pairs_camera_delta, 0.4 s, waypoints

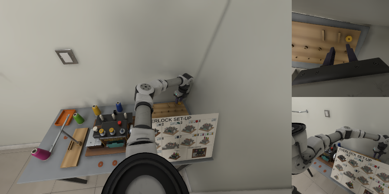R 273 33 850, -1 69 72, 88 -33 33, 35. Base. Camera 716, 0 -69 -72

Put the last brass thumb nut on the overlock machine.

position x=+28 y=-7 z=+24 rotation rx=+0.6 ry=-1.3 rz=-1.6
